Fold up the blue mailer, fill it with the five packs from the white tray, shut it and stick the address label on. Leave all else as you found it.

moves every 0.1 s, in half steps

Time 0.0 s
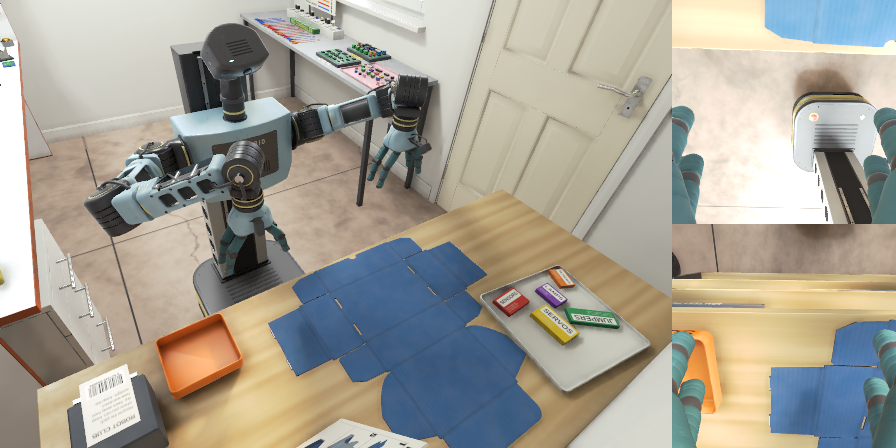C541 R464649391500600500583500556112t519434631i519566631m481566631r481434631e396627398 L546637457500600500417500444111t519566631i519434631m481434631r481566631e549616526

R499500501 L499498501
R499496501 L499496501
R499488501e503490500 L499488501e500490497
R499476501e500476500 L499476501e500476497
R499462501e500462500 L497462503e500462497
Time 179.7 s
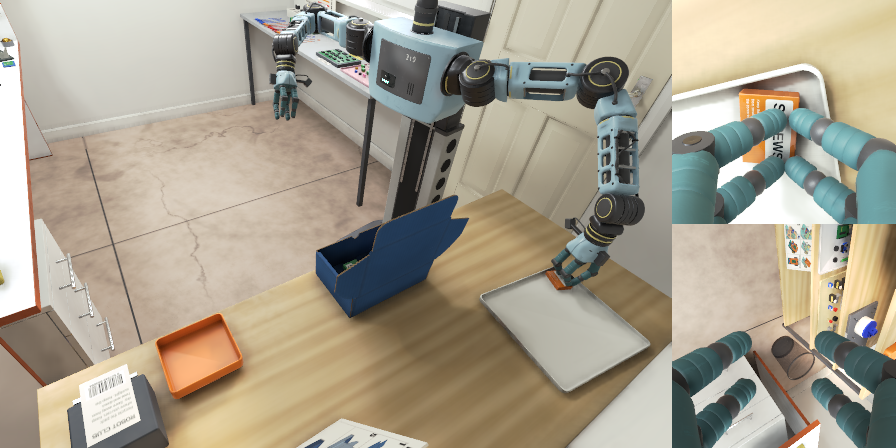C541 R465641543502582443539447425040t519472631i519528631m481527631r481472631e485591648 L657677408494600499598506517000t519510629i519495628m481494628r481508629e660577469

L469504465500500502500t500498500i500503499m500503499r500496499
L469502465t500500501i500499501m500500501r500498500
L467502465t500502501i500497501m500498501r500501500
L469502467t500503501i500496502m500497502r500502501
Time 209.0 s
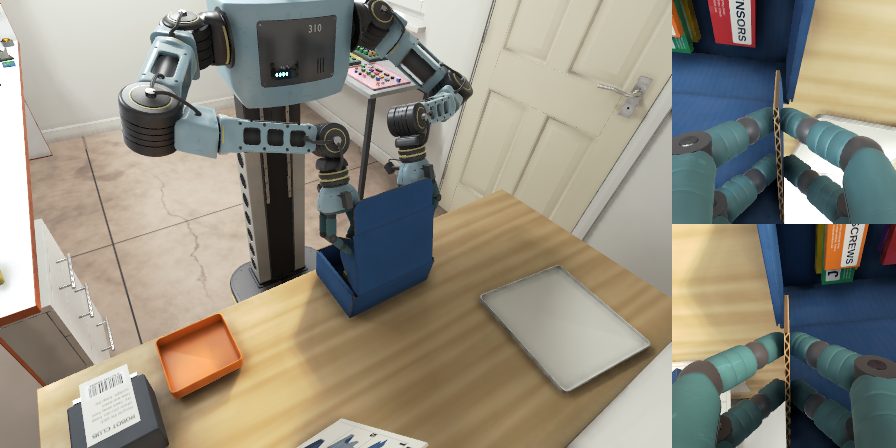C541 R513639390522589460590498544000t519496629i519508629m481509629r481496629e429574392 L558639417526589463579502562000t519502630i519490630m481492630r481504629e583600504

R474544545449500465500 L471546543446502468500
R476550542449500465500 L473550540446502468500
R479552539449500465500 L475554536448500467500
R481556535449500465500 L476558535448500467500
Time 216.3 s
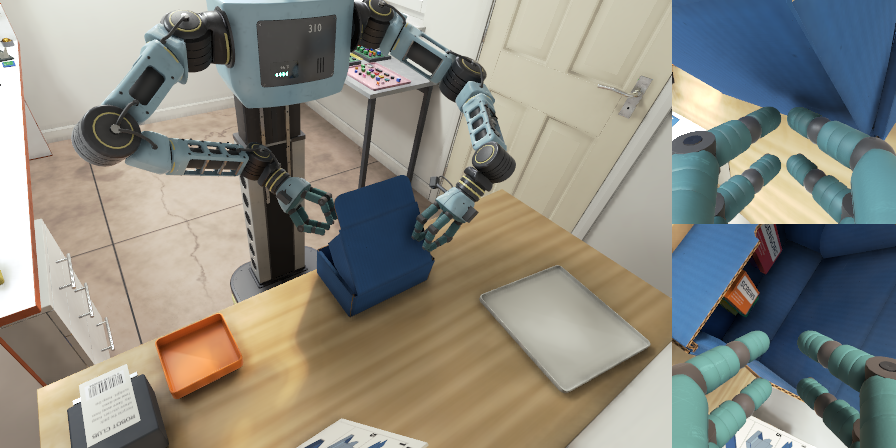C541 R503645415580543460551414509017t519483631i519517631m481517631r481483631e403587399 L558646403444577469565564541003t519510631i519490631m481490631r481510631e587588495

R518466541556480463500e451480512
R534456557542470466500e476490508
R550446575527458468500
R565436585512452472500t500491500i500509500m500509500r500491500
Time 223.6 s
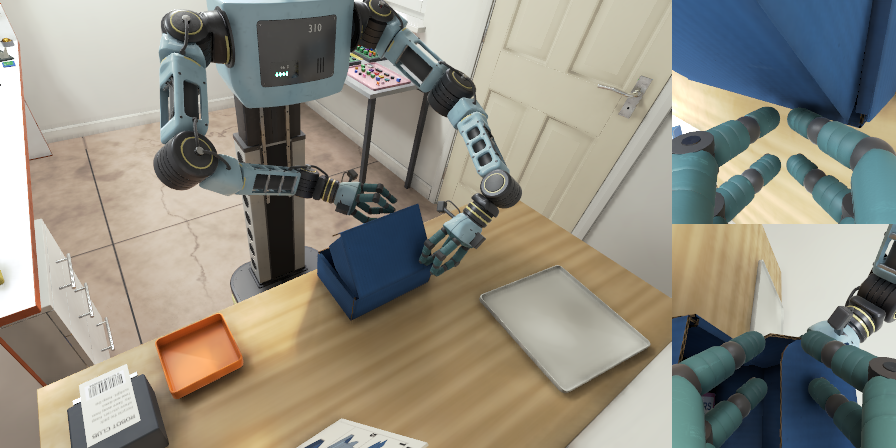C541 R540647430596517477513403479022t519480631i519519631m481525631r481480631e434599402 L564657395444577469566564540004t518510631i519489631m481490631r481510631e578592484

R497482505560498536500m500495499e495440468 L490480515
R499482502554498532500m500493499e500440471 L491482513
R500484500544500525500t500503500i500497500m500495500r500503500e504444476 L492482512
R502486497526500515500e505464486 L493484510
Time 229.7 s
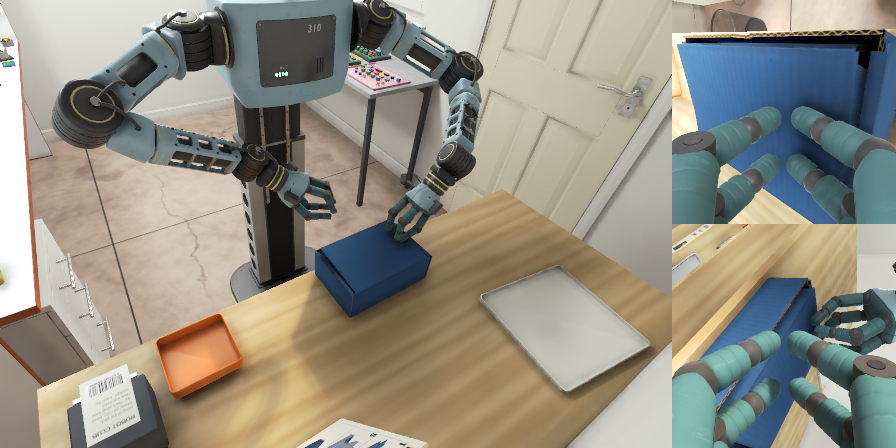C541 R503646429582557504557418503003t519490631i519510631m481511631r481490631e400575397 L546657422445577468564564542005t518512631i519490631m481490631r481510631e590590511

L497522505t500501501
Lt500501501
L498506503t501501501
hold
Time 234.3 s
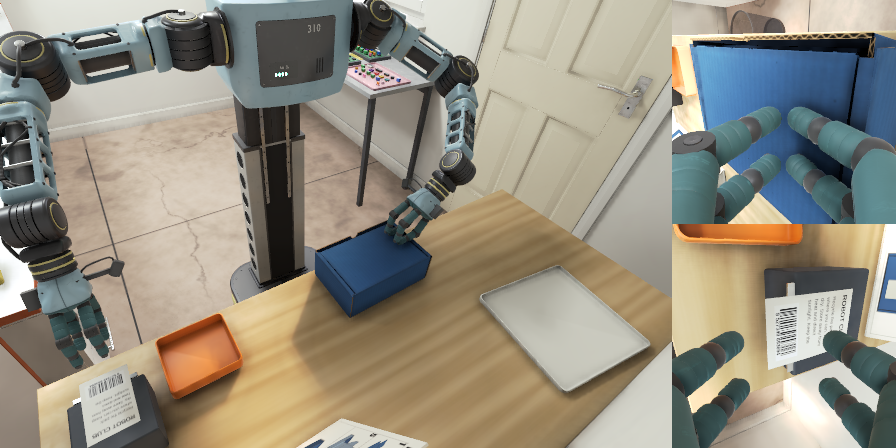C541 R405649333527587458547450427050t519467631i519533631m481533631r481467631e369567421 L546660422438569463558572538003t519510631i519490631m481490631r481509631e589593513

R505542489
R507550486 Lr500512504
R508554484
R508554484
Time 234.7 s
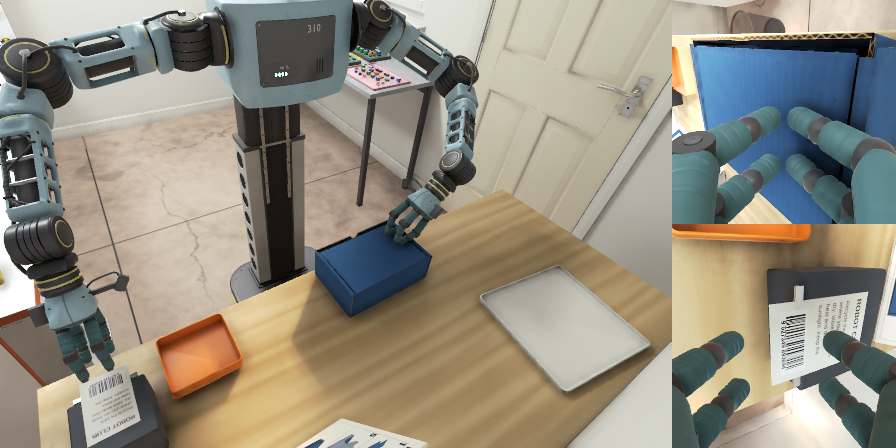C541 R406656331527587458547450427050t519467631i519533631m481533631r481467631e373568416 L546659422438569463558572538003t519510631i519490631m481490631r481509631e589593513

R510546482
R515528474
R520510467 Lr500513503
R525500464e537506467
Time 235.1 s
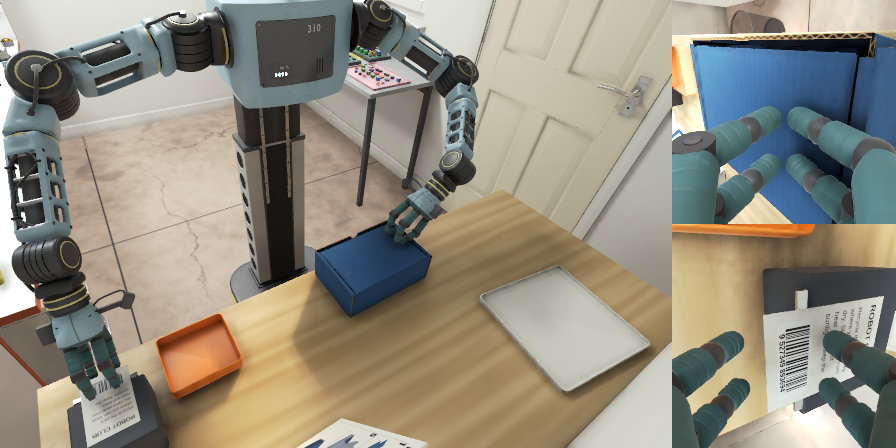C541 R408663327527587458547450427050t519467631i519533631m481533631r481467631e378571410 L546659422438569463558572538003t519510631i519490631m481490631r481509631e589593513

R522498471t500505500i500495500m500495500r500505500
R513494485 Lr500513504
R503492499t500512500i500488500m500488500r500512500 L501502503
R494492508t500512500i500488500m500488500r500512500
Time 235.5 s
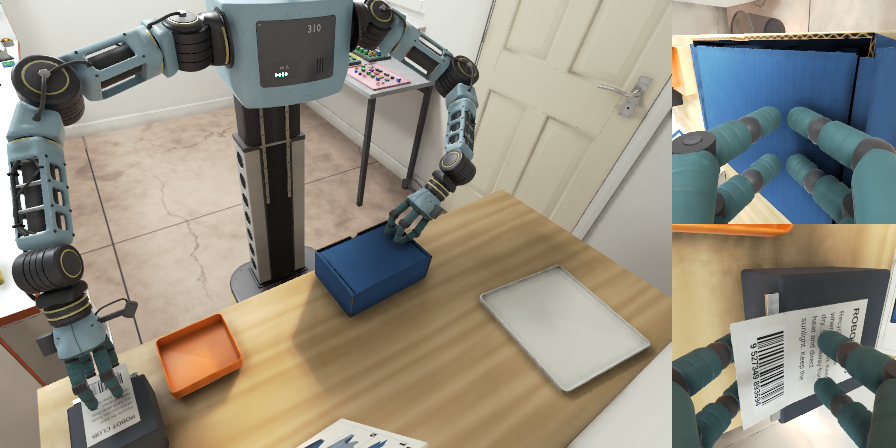C541 R411663323527587458547450427040t519472631i519528631m481528631r481472631e382571408 L546659422438569463558572538003t519510631i519490631m481490631r481510631e589593513

R494494513t500506500i500494500m500494500r500506500
R494494513t500504498i500493498m500493498r500507498 Lr500513504
R497494512t500504500i500497500m500496500r500504500
R495494511i500495500m500495500r500505500
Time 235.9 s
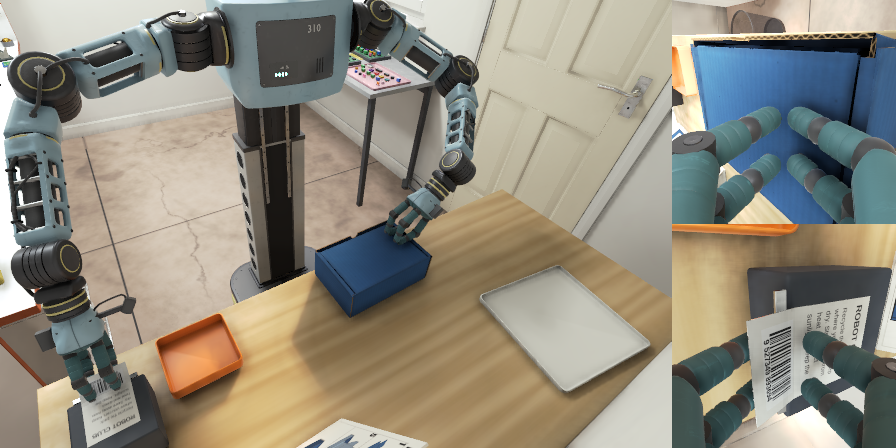C541 R410662324527587458547450427022t519481630i519519630m481519630r481481630e380570409 L546659422438569463558572538003t519510631i519490631m481490631r481510631e589593513

R496496509
R496496509t500504500i500496500m500496500r500504500
R497496508t500505500i500496500m500495500r500505500
R497496508t500505500i500496500m500495500r500505500
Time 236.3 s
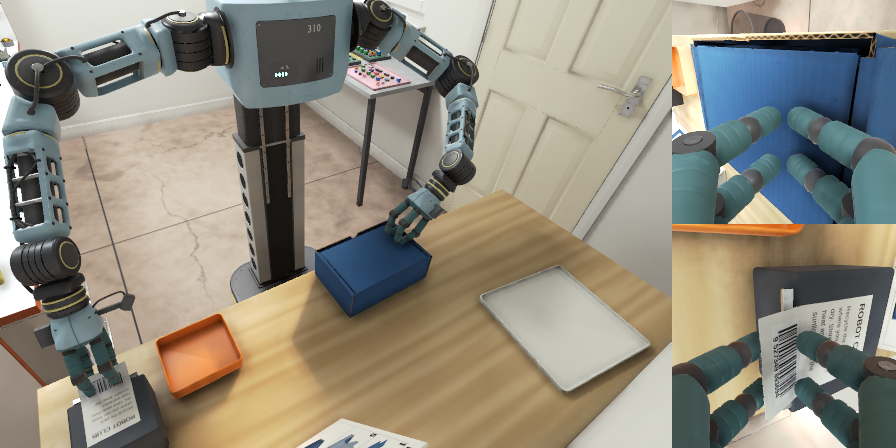C541 R409662326527587458547450427013t519486631i519515631m481514631r481486631e379570410 L546659422438569463558572537003t519510631i519490631m481490631r481510631e589593513

Rt500505500i500496500m500495500r500505500
Rt500505500i500496500m500495500r500505500
Rt500505500i500496500m500495500r500505500
Rt500505500i500496500m500495500r500505500
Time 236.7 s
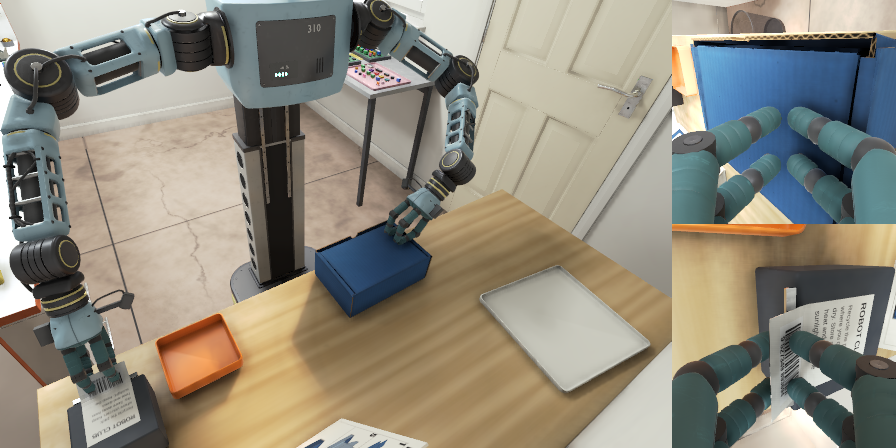C541 R409661326527587458547450427004t519491631i519511631m481510631r481490631e378570410 L546659422438569463558572537003t519510631i519490631m481490631r481510631e589593513

Rt500504500i500496500m500500499r500505500
Rt500502499i500497499m500496498r500503498
R501498503t500504497i500492496m500490495r500508496
R503486499t500505497i500490495m500487495r500509495
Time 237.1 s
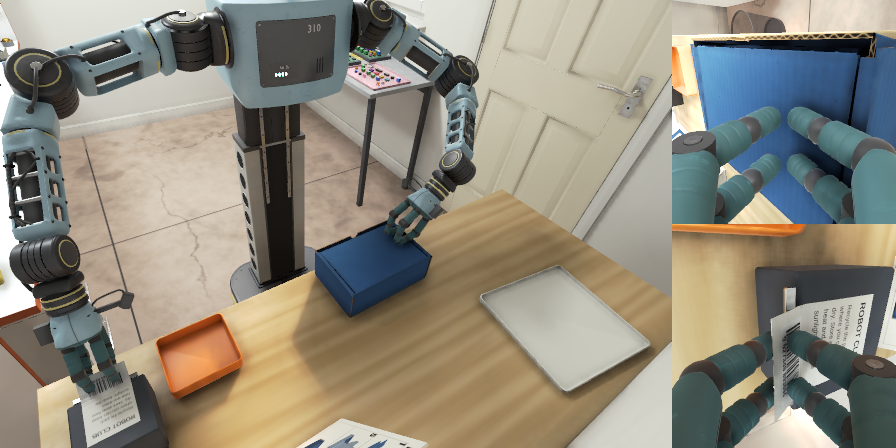C541 R409661326527586458547450427000t519494631i519510631m481510631r481493631e378570411 L546659422438569463558572537003t519510631i519490631m481490631r481510631e589593513

R504470498m500488495
R505458496 Lr500513503
R506452495m500490496
R507448493m500491496
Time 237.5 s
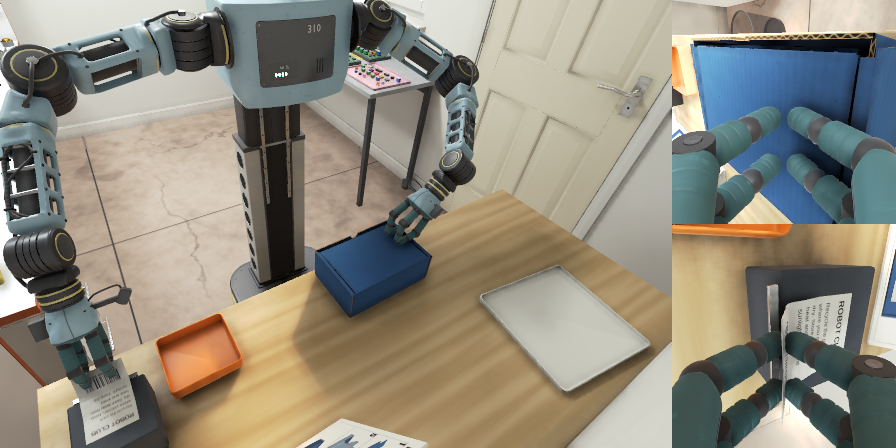C541 R409656325527587458547450427000t519495630i519507630m481507630r481494630e377568412 L546659422438569463558572538003t519510631i519490631m481490631r481510631e589593513

R510446490i500494497
R511446488
R512444486
R512440486
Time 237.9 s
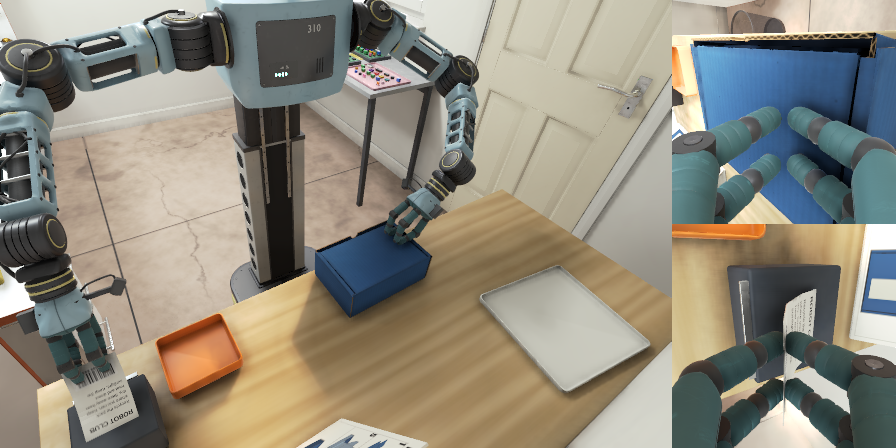C541 R411647323527587458547450427000t519495630i519508630m481507630r481494630e375567413 L546659422438569463558572537003t519510631i519490631m481490631r481510631e589593513

R511438488
R507430493
R505426496
R503442499
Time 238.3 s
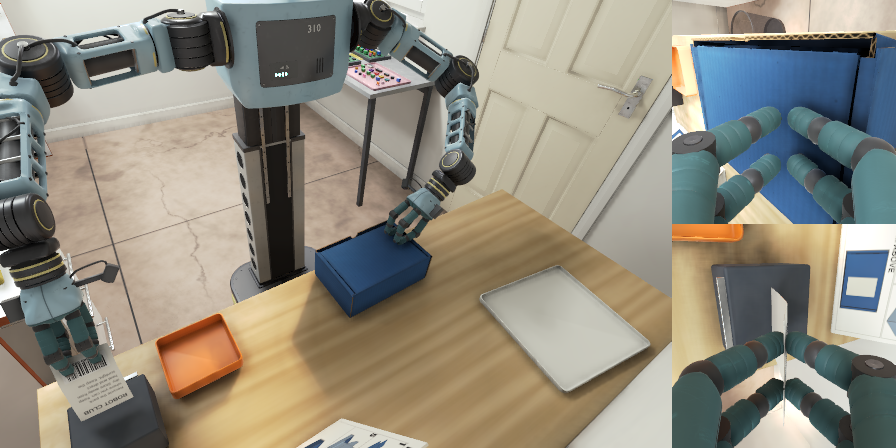C541 R412636321527587458547450427000t519495630i519507630m481507630r481494630e374565414 L546659422438569463558572537003t519510631i519490631m481490631r481510631e589593513

hold
hold
hold
hold
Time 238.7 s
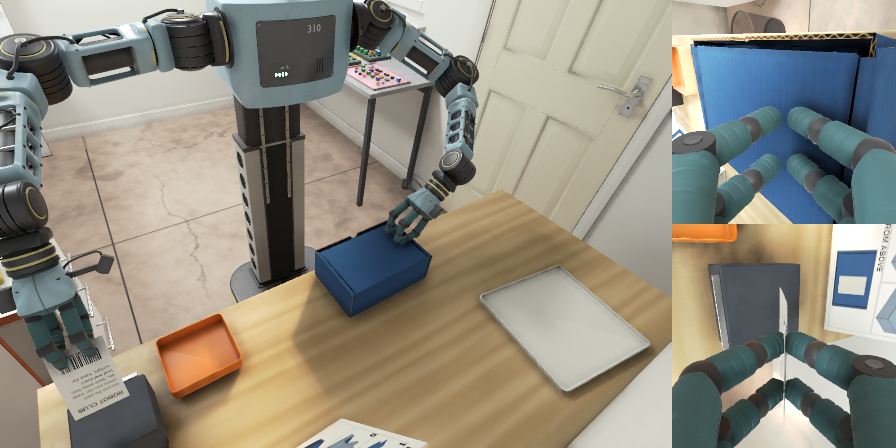C541 R412632321527587458547450427000t519495630i519507630m481507630r481494630e374565415 L546659422438569463558572537003t519510631i519490631m481490631r481510631e589593513

R541498533497500498500
R580500564493500496500
R610500587490500493500
R619500595488500492500 Lr500512504
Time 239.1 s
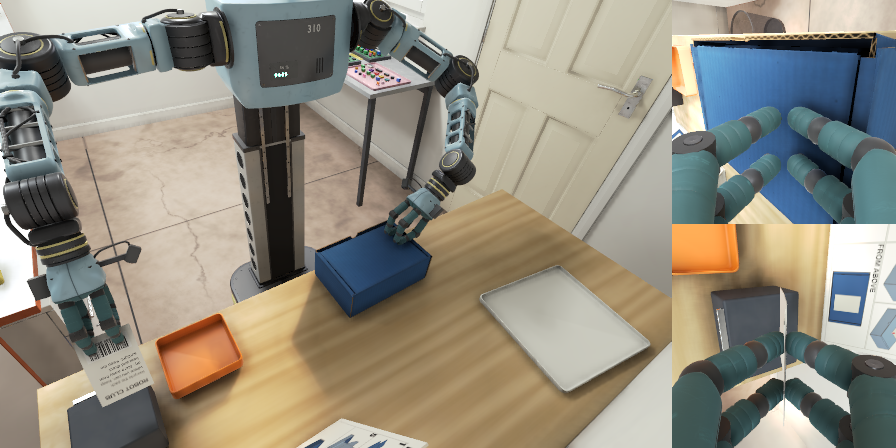C541 R422632328528585455546447429000t519495630i519507630m481507630r481494630e371565418 L546659422438569463558572537003t519510631i519490631m481490631r481510631e589593513

R622500598488500492500
R622500598490498490500
R623500596490498490500
R623502596491498492500
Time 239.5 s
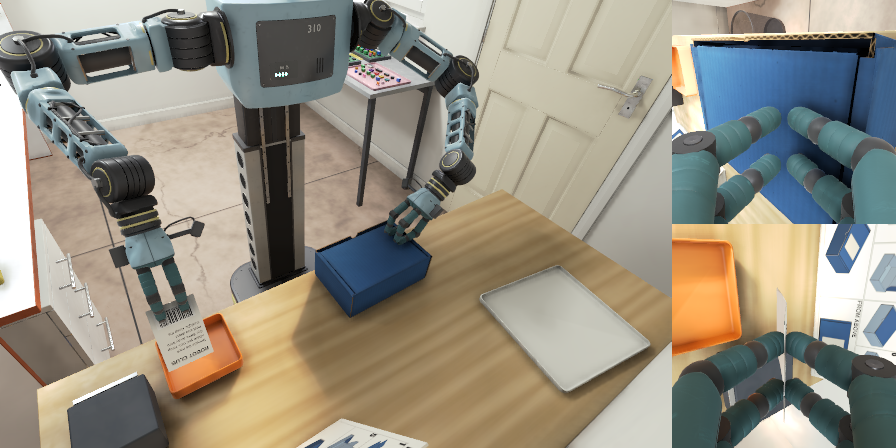C541 R442633344531580449544440432000t519495630i519507630m481507630r481494630e370566420 L546659422438569463558572537003t519510631i519490631m481490631r481510631e589593513

R623502596491498492500
R623502596490500490500e540498452 Le498502499
R622502598490500490500e551496443
R621500596490498490500
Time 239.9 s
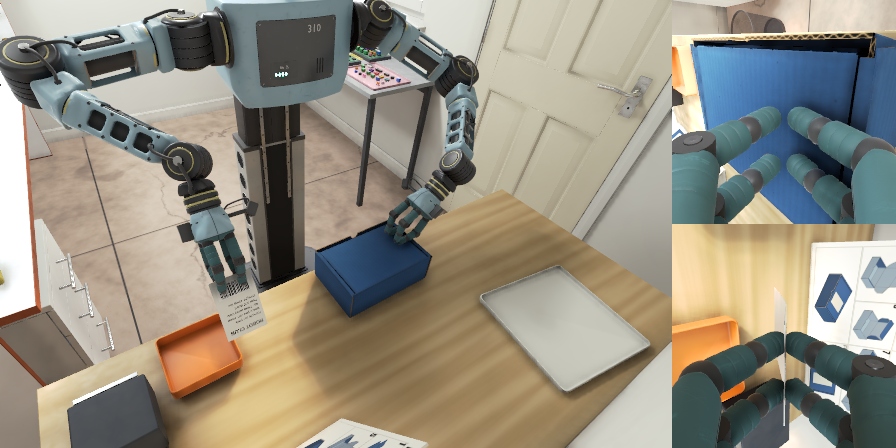C541 R463633360535576445541435436000t519495630i519507630m481507630r481494630e376566413 L546659422438569463558572537003t519510631i519490631m481490631r481510631e589593513

R621500596490498490500
R622500595490498490500
R622500595490500490500e623518426
R621502596488500492500 Lr500513503
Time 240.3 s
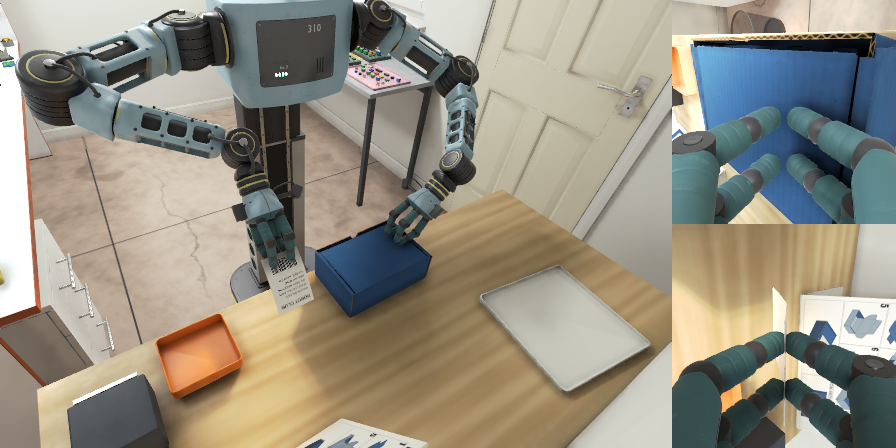C541 R481633373538571441539430440000t519495630i519507630m481506630r481494630e391568400 L546659422438569463558572537003t519510631i519490631m481490631r481510631e589593513

R621502596488500492500
R621502596490498493500e660536461
R621500596491498492500e664538479
R621500596490498490500e666540497
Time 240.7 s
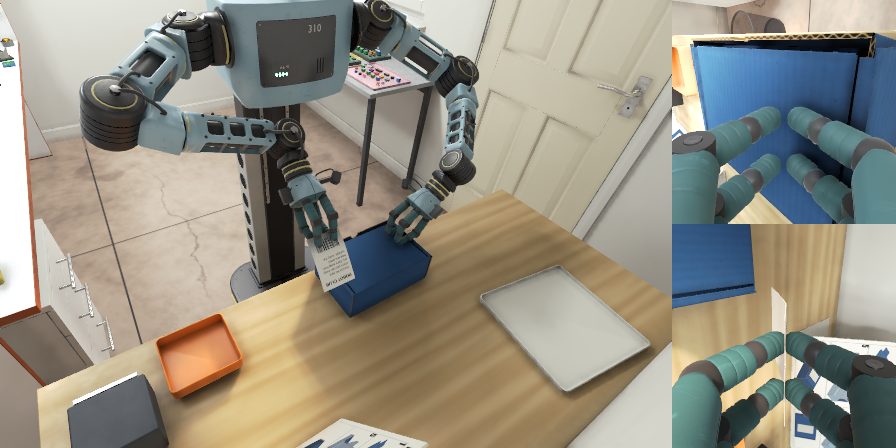C541 R504634391541565436536424445000t519495630i519507630m481506630r481494630e417573392 L546659422438569463558572537003t519510631i519490631m481490631r481510631e589593513

R618502597490500490500
R613506594490500493500
R598512581492498494500
R577520564493498496500e600532539
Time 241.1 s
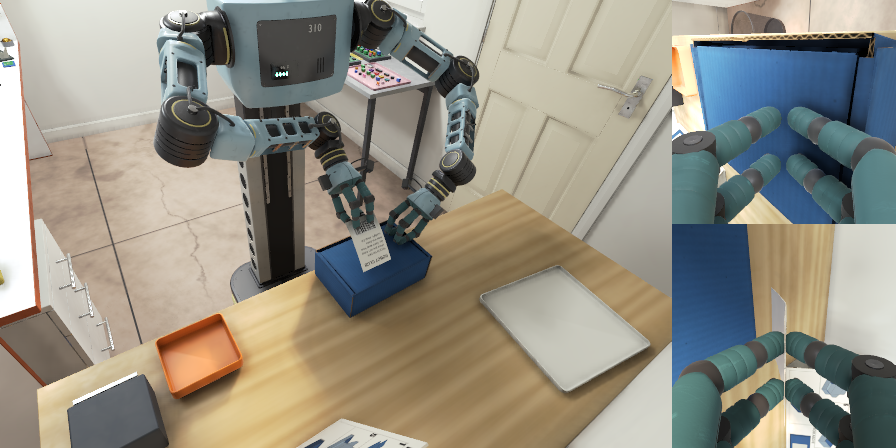C541 R523635406543560433533420450000t519495630i519507630m481506630r481494630e443582396 L546659422438569463558572537003t519510631i519490631m481490631r481510631e589593513

R549532545496498495500
R527542528
R508548517
R499552512
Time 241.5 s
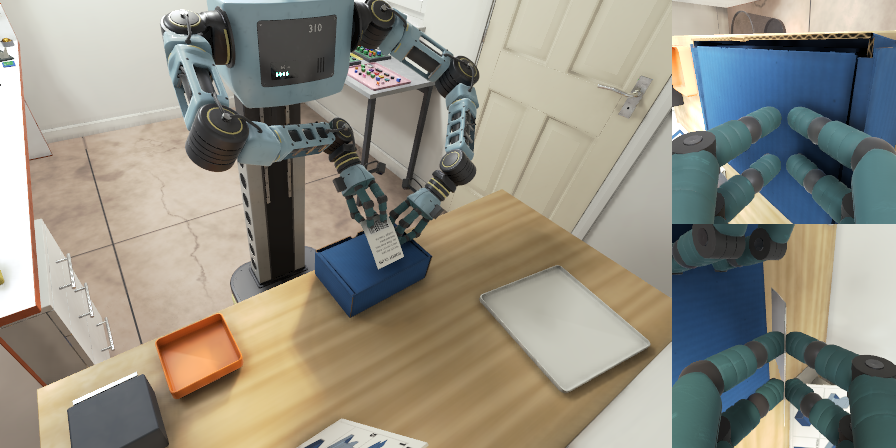C541 R530641412545558432531418451000t519495630i519507630m481506630r481494630e451586401 L546659422438569463558572537003t519510631i519490631m481490631r481510631e589593513

R493550510
R492548512
R491544513e507520512 Lr500514503
R490544515e508518513
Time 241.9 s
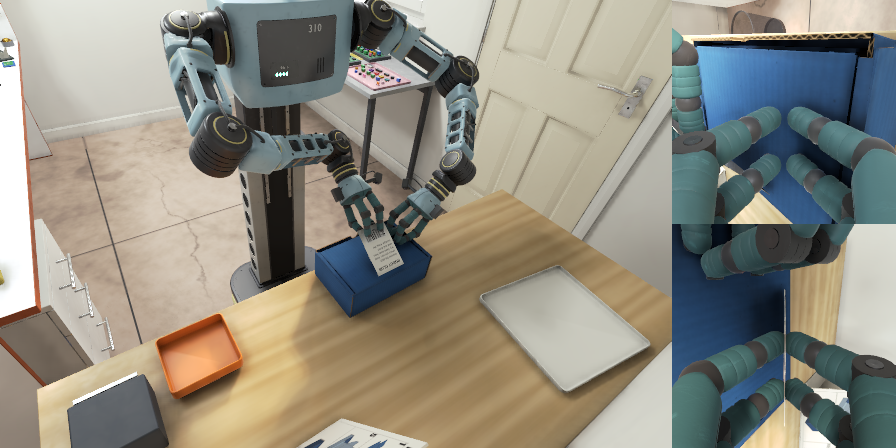C541 R529650414545558432531418452000t519495630i519507630m481506630r481494630e452591403 L546659422438569463558572537003t519510631i519490631m481490631r481510631e589593513

R488544514
R488542514500500500500 Lr500514504
R492528509
hold
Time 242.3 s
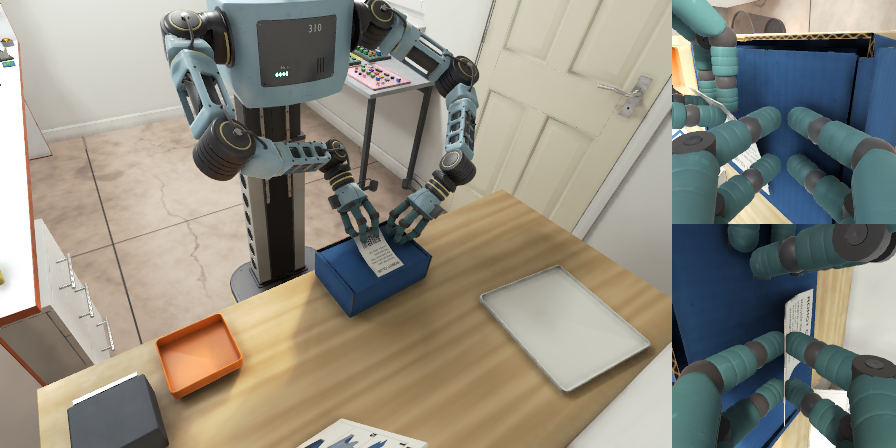C541 R528656416545557432531418452000t519495630i519507630m481506630r481494630e453594405 L546659422438569463558572537003t519510631i519490631m481490631r481510631e589593513

R498504503
hold
hold
hold
hold
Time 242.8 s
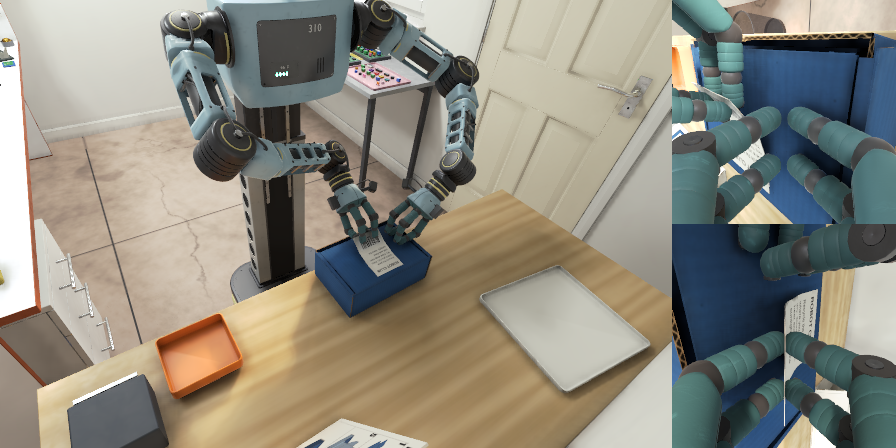C541 R528657416545558432531418452000t519495630i519507630m481506630r481494630e453595405 L546659422438569463558572537003t519510631i519490631m481490631r481510631e589593513

R498500499
R497500498
hold
hold
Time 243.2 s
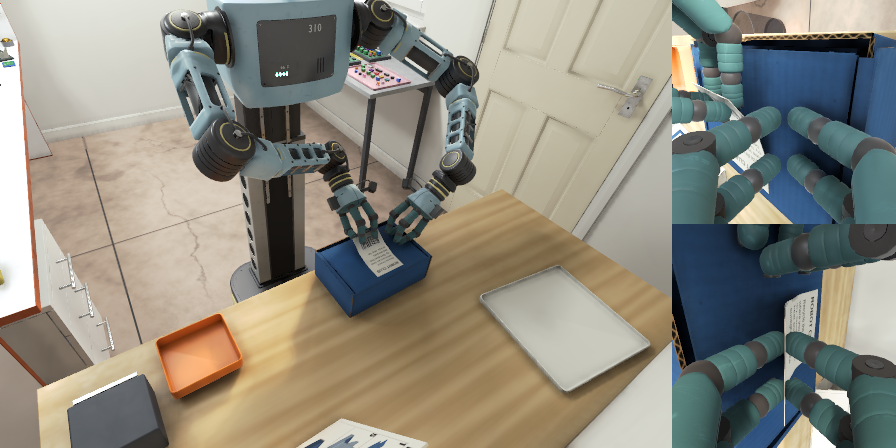C541 R527657416545558432531418452000t519495630i519507630m481506630r481494630e452594405 L546659422438569463558572537003t519510631i519490631m481490631r481510631e589593513

hold
R501498496519500515500t500503499i500496499m500494498r500506498 Lr500514504
R504496491540500530500t500501499i500499499m500498499r500502499
R506496487556500538500t500499500i500501500m500501500r500499500e484464474
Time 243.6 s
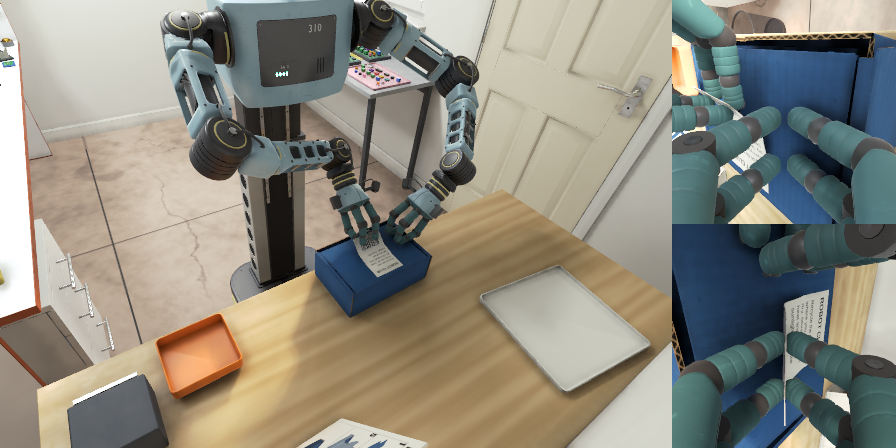C541 R528657415538570440539429442000t519495630i519508630m481507631r481494630e451593404 L546659422438569463558572537003t519510631i519490631m481490631r481510631e589593513

R507496486562500540500t500497500i500503500m500503500r500497500
R510496485564500541500t500495500i500505500m500505500r500495500
R509496487567500541500t500491500i500507500m500507500r500492500
R509498487567500541500t500490501i500504501r500491501
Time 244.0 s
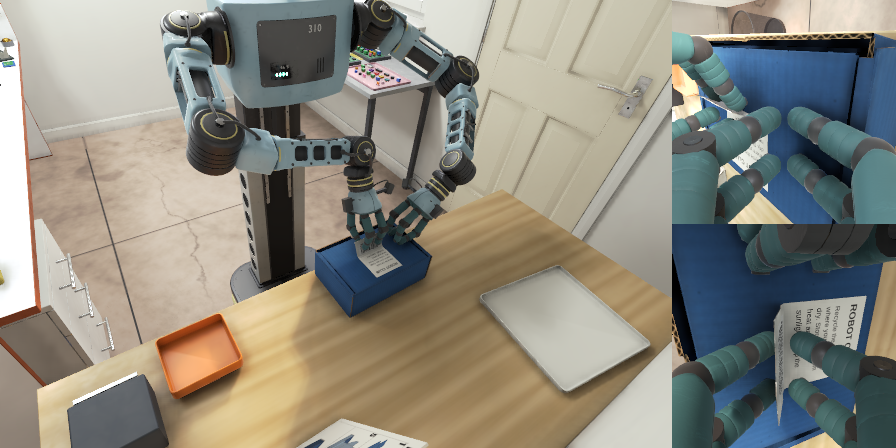C541 R529658413518594470551465422009t519488630i519513630m481512630r481489630e450588401 L546659422438569463558572537003t519510631i519490631m481490631r481510631e589593513

R509502487565500539500t500491501i500503501r500492501 Lr500513504
R509508487562500537500t500494501r500494501
R508514491555500533500t500498500m500499500r500499500
R506516495538500523500t500506498i500494498m500494498r500508497 Lr500513504
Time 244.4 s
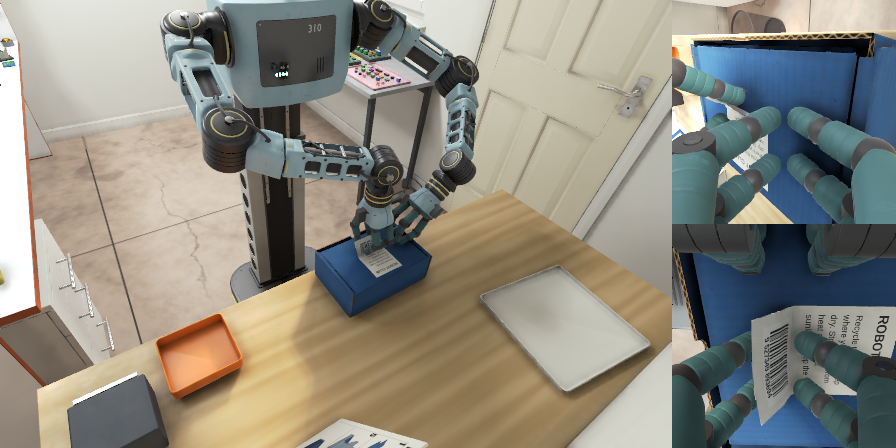C541 R529659412497600504555505416018t519480631i519514631m481514630r481481631e455588404 L546659422438569463558572537003t519510631i519490631m481490631r481510631e589593513

R504516498t500513496i500486494m500485494r500519493
R501518498t500520492i500477488m500477488r500529487 Lr500513504
R500518500t500518492i500478487m500477487r500527487
Rt500509497i500485492m500484491r500518492
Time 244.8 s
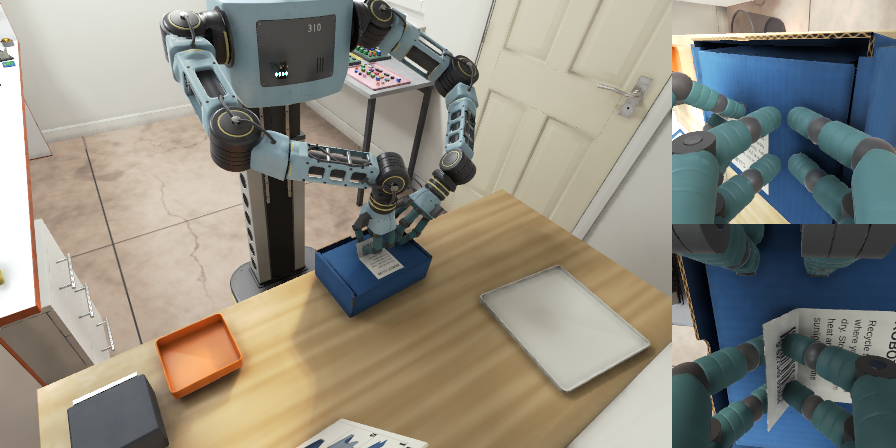C541 R530659411494599509554510417000t519492627i519506627m481506627r481492627e458589406 L546659422438569463558572537003t519510631i519490631m481490631r481511632e589593513

Rt500504499i500490496m500489495r500512495
R498516503t500502500i500494498m500493497r500508497 Lr500512503
Rt500501500i500497499m500496499r500506498
R496514507i500499500m500499500r500502499
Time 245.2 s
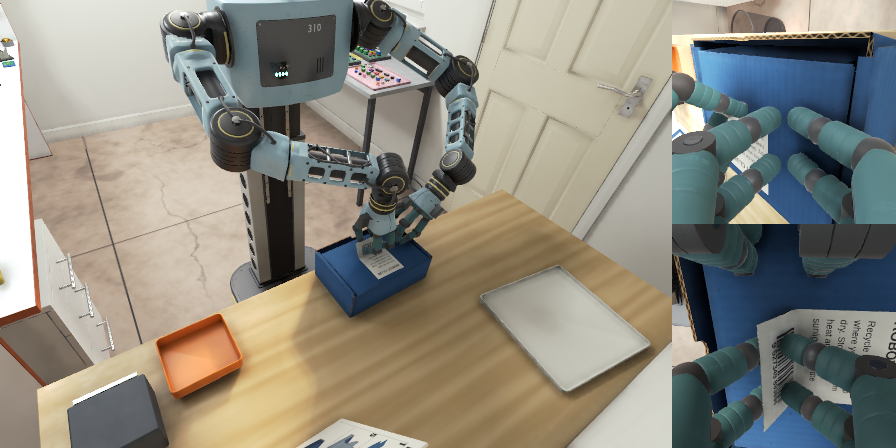C541 R530660411495600508554510417000t519491628i519505626m481505627r481491628e458589406 L546659422438569463558572537003t519510631i519490631m481490631r481511632e589593513

R493514510t500500499i500501500m500501500r500500499 Lr500512503
R491512513t500498499i500503500m500503500r500498499
R489510517t500500499i500501500m500501500r500501499
R488508518502500501500t500498500i500502501m500502501r500498500
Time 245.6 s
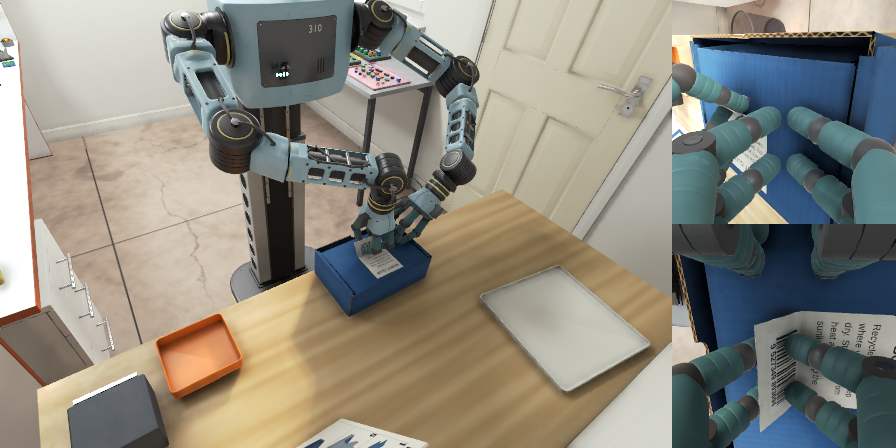C541 R529661412495600508554510417003t518490627i519509626m481508627r481489628e458590405 L546659422438569463558572538003t519510631i519490631m481490631r481510631e589593514

R488504518t500493501i500508502m500509502r500494501
R487504515t500477503i500523504m500524504r500479503
R487502515t500482503i500518504m500519504r500485503e495496497
R487500515t500470502i500531503m500533503r500473501
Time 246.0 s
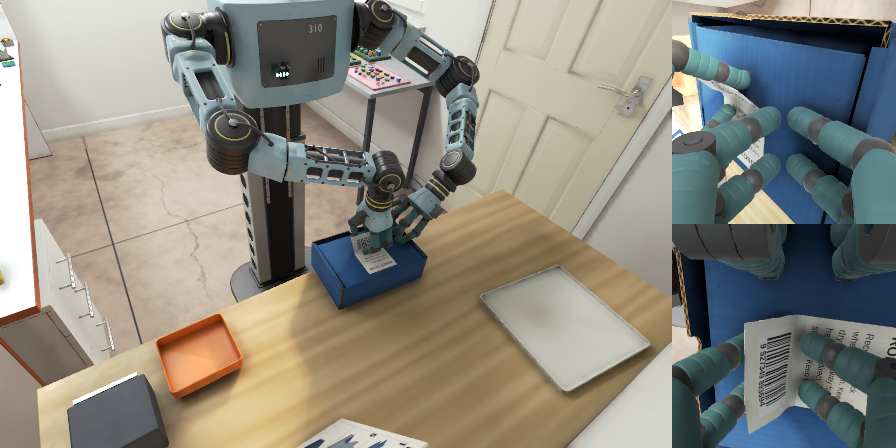C541 R528660415495600508554510416028t519475630i519520628m481519628r481476631e456590405 L546659422438569463558572538003t519510631i519490631m481490631r481510631e589593514

R487502515t500480501i500524503m500525503r500484500
R485504514t500483500i500536500m500538499r500469498
R487506513t500500501i500523500r500486499
R489508509t500494501i500529497m500536495r500488500
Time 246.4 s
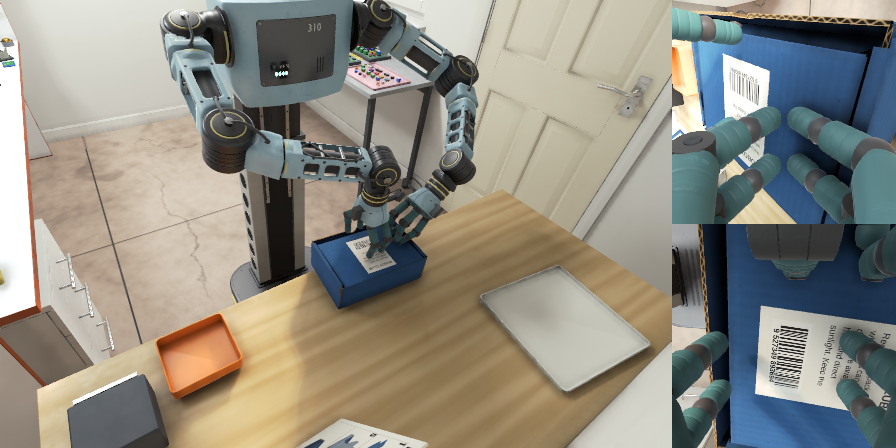C541 R526660417495600508554509417071t518458631i519545630m481550629r481454630e455589404 L546659423438569463558572537003t519510631i519490631m481490631r481510631e589593513

R489508509t500496500i500522497m500526495r500498501
R489508509t500489499i500527495m500510499r500493501 Lr500512503
R490506510t500492500m500492504r500495501
R492506509t500495500i500514497m500486505
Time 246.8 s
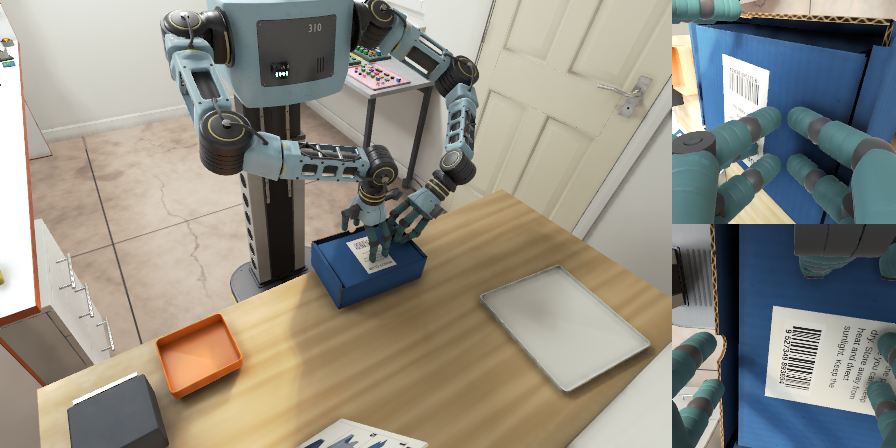C541 R525660419495600508555509417102t518449631i519567627m481566627r481449631e454590403 L546659422438569463558572537003t519510631i519490631m481490631r481510631e589593513

Ri500504499m500486504
Ri500489504m500484504
Ri500483505m500482504
Ri500483505m500481504
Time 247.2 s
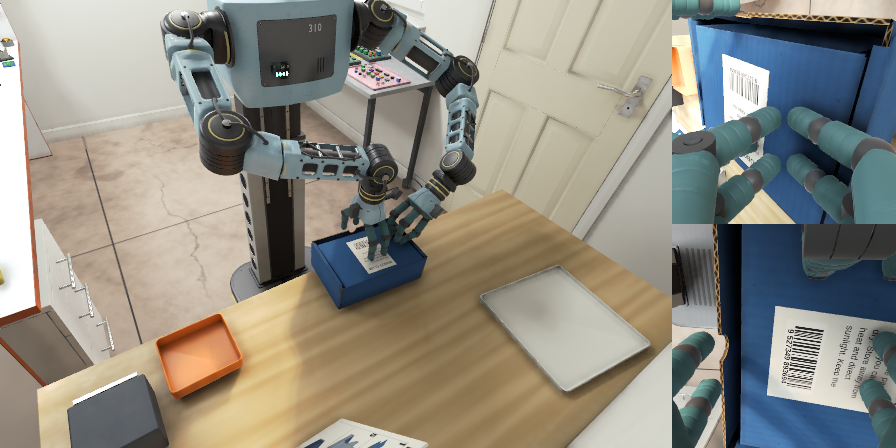C541 R525660419495600507554509417099t518447631i519562629m481560629r481447631e454590403 L546659422438569463558572537003t519510631i519490631m481490631r481510631e589593513

Ri500488503m500481504
R494498501i500490502m500483503 L507494504
R494486501i500491502m500485503 L519476511
R497478498502502501500t500512500i500487501m500484501r500511500 L534458521
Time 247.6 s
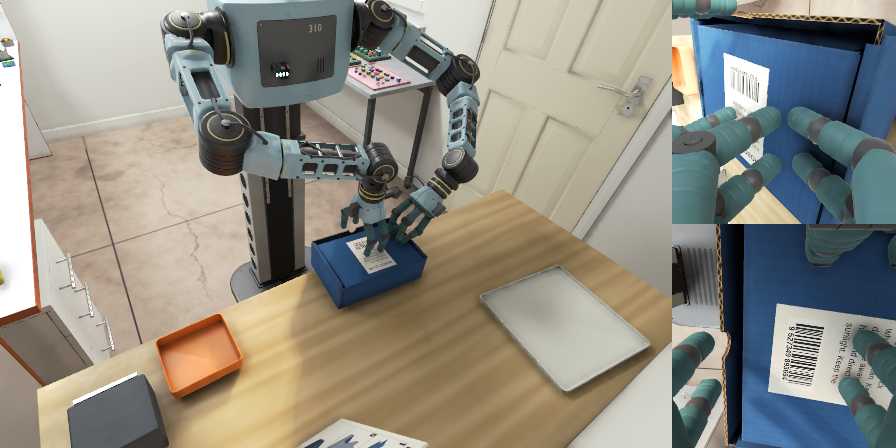C541 R525659419495600508554510417088t518447631i519551631m481545632r481447631e454589403 L548658423438569463558572538003t519510631i519490631m481490631r481517633e589592514

R504476491500504500500i500488500m500490499 L543446529r500508502
R507484483497506498500t500512500i500490500m500492499r500511500 L551440539r500495498
R510494475494508498500t500512500i500490499m500490499r500511500 L559438545r500490497
R511502469492510497500t500512500i500489500m500488500r500511500 L566438552t500513500i500487500m500487500r500502497
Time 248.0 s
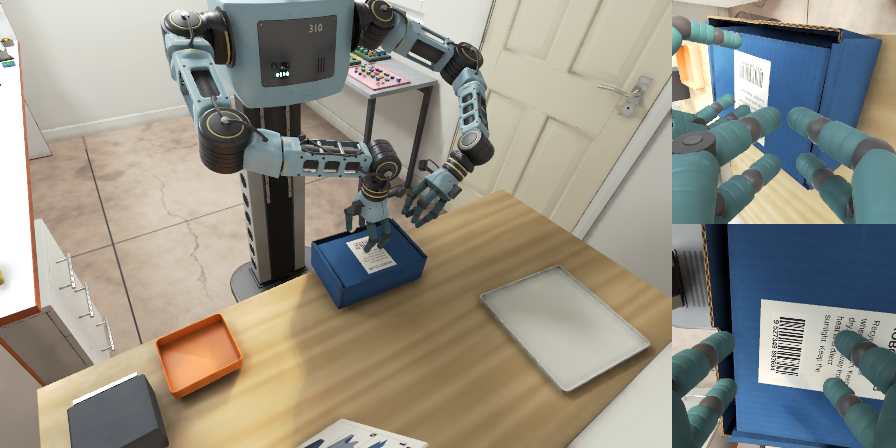C541 R526656417496600507552508415063t518461631i519541631m481536631r481458631e454588403 L556649429438569463558572538003t519510631i519490631m481490631r481517633e592587522

R514504469492510494500t500512500i500489500m500488500r500511500 L568440556t500525500i500475500m500475500r500518498
R515504467492510494500t500512500i500488500m500488500r500512500 L569442562t500531501i500465500m500465500r500532499
R515504467490510493500t500512500i500488500m500487500r500512500 L567446565t500538500i500460500m500460500r500538500
R512508472492508494500t500512500i500487500m500487500r500513500 L564448570t500533500i500464500m500464500r500536500
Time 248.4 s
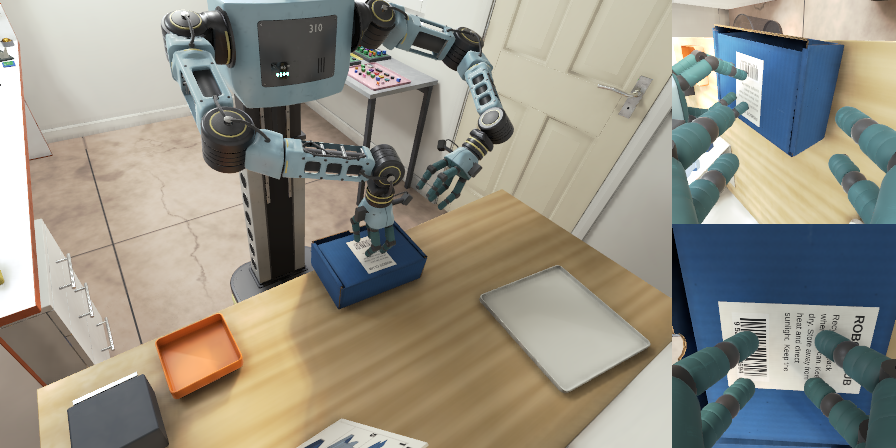C541 R530657410499600502546502411032t519478631i519526631m481520632r481473632e455588403 L570638440438570463558572538077t519548632i519454632m481454632r481546632e593579532

R506514485t500512500i500487500m500494500r500513500 L561450570i500474499m500475499
R502520494t500506500i500488500m500494500r500513500 L549462560t500513499m500486499
R498524499t500505500i500494500r500506500 L530476537r500506499
R496520499i500495500r500506500 Lr500502499
